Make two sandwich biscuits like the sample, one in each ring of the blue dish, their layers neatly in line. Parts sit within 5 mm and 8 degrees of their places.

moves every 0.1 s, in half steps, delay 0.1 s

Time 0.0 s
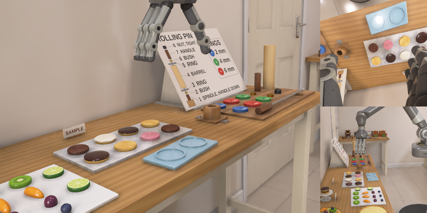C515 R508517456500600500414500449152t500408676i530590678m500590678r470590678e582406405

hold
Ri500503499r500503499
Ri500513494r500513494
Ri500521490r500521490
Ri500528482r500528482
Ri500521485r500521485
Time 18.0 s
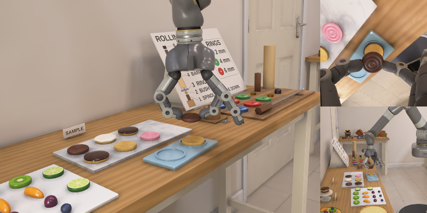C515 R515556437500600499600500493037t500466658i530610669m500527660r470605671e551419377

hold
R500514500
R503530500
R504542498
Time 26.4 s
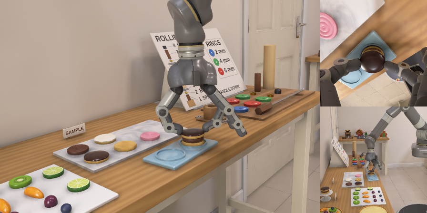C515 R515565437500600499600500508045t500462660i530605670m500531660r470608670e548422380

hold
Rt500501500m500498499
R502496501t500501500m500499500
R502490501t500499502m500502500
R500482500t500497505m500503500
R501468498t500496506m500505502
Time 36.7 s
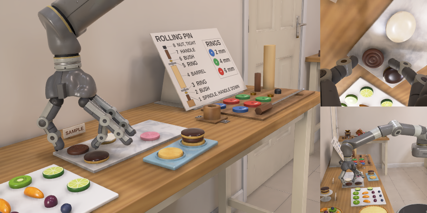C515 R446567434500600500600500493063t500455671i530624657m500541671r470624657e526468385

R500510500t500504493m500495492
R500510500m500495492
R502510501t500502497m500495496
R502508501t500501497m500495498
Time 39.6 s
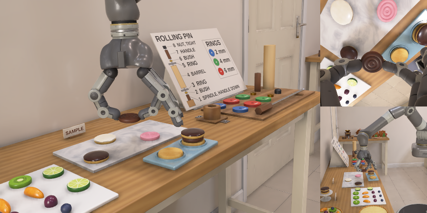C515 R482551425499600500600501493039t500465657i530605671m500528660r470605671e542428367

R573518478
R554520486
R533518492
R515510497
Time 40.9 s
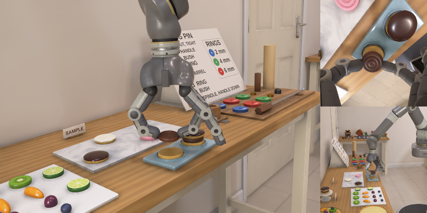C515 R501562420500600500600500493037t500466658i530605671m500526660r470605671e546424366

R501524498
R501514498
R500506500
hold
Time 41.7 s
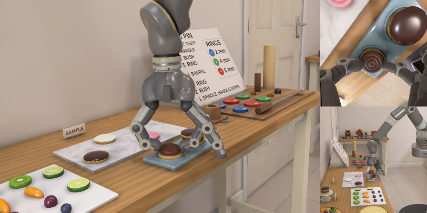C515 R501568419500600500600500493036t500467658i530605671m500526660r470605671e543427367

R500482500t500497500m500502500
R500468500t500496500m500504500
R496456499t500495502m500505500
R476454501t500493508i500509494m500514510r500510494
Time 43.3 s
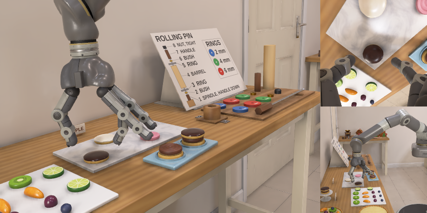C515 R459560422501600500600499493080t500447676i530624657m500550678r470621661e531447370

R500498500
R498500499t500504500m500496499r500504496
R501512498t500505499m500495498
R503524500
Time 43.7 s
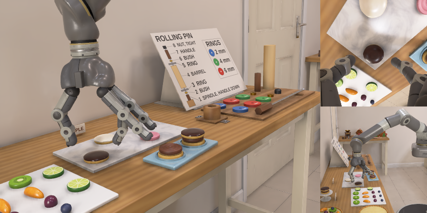C515 R459560422500600500600500493077t500448676i530624657m500549678r470621660e531447370

R503532500t500505496m500493493r500504496
R501534498t500506493m500495493
R501526498t500505493m500495493
R500516500t500505492m500496492
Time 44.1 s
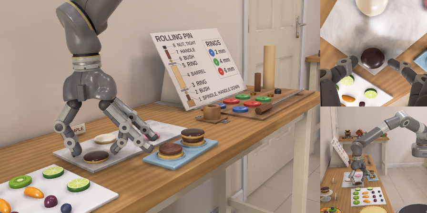C515 R460567421500600500600500493062t500455671i530624657m500541671r470620661e530450370

R502512501t500504493m500496493
R500512500m500496492
R501510498t500502496m500496495
R501508498t500502497m500496497
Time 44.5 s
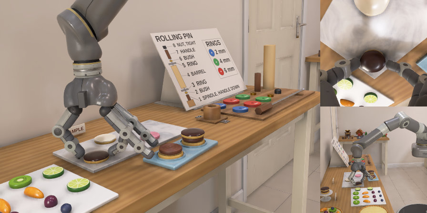C515 R459570421500600500600500493051t500461663i530624657m500535662r470620661e529452371

R500506500t500502496m500496499
Rt500502497m500501500
Rt500499503i500499501m500497499r500504496
Rt500499505i500493506m500495498r500501500
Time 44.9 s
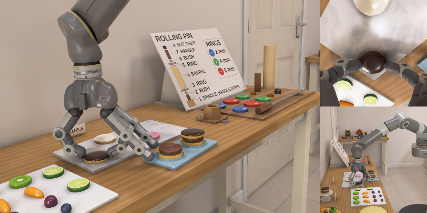C515 R460571421500600500600500493047t500463658i530624657m500533660r470620661e529453371

Rm500495499r500498502
Rt500503500i500492506m500495499r500497503
Ri500492506r500495504
Rt500504498i500492506
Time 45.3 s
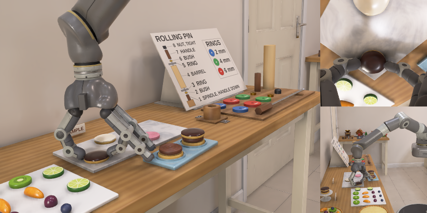C515 R460571421500600500600500493048t500461662i530616664m500532660r470618663e529453371

Ri500492505
R500500500
R500496500
R501482498i500497502m500496500r500501499
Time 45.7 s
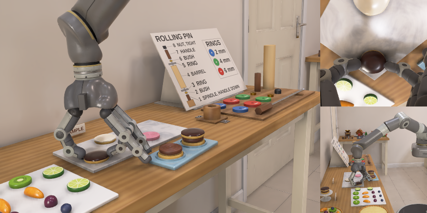C515 R460571421500600500600500493047t500462662i530608669m500532660r470613667e529453371

R506462500
R517438499t500503498
R534426500
R561432499m500496499
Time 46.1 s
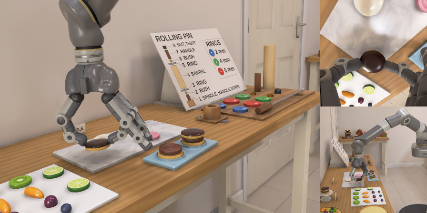C515 R462560421500600500600500493046t500463661i530605671m500532661r470610669e531447369

R585450496t500502499
R599474495
R606494496
R602510495e534456487
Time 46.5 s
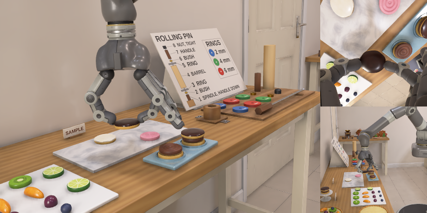C515 R481551421499600500600501493046t500463661i530605671m500532661r470610669e541429365

R590516496
R566516496
R543514499
R521510500
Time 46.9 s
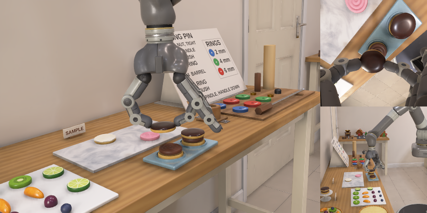C515 R499554420499600500600501493046t500463661i530605671m500532661r470610669e548421364

hold
hold
hold
R501512498
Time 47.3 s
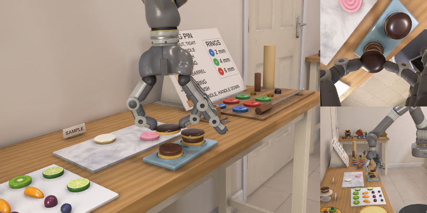C515 R501555420500600500600500493046t500463661i530605671m500532661r470610669e549420364

R503524497
R503530497
R503532497
R503526500
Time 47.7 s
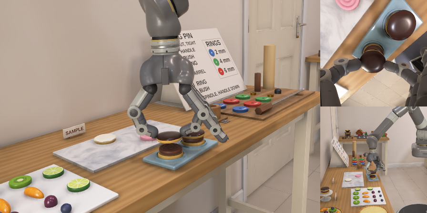C515 R501561419500600500600500493046t500463661i530605671m500532661r470610669e547423365

R500518500
R500510500
R500506500
hold
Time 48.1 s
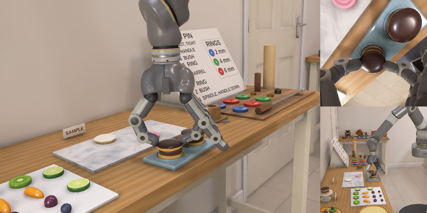C515 R501564419500600500600500493046t500463660i530605671m500532661r470610669e545425366

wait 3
Rt500502499m500497499r500503498
R503498500t500501500m500499500r500501499
R503492500t500499501m500501500r500501500
R500482500t500498504m500502500
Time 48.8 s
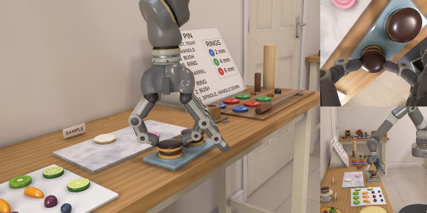C515 R501565419500600500600500493046t500463660i530605671m500532661r470611668e545425366

R500468500t500497505m500504500
R500454500t500493509i500506496m500511511r500503497
R506436502t500487512i500513492m500512515r500507494
R512424505t500489510i500515490m500510513r500506495
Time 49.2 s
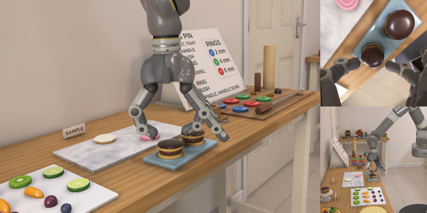C515 R501558419500600500600500493054t500459665i530606671m500536663r470610669e548421364

R529418509t500493506i500512491m500509508r500514489
R542416512i500506494m500505504
R554428517i500505496r500511491
R557442517i500505496
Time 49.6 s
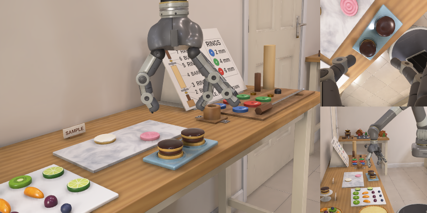C515 R507540421499600500600501493079t500448676i530620661m500550677r470618663e560410363

R546460513i500503497r500503497
R532476512t500499500i500504496
R516490506t500499500i500502498
Rt500499500
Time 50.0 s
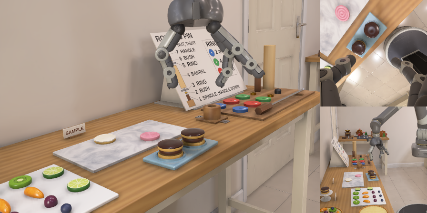C515 R517530424499600500600501493079t500448676i530622659m500551678r470624658e570403364

hold
hold
hold
hold
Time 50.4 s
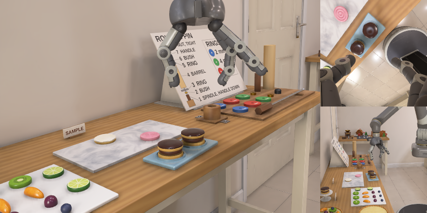C515 R518530425500600500600500493080t500447676i530625657m500550678r470625657e570403364

hold
hold
hold
hold
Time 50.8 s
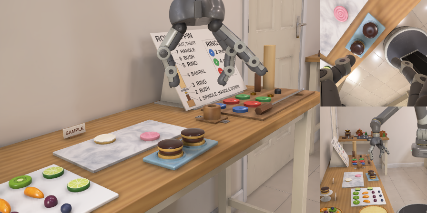C515 R518530425500600500600500493080t500447676i530625657m500550678r470625657e570403364

hold
hold
hold
hold
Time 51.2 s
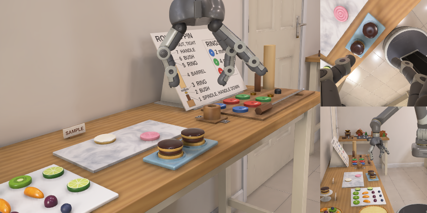C515 R518530425500600500600500493080t500447676i530625657m500550678r470625657e570403364

done
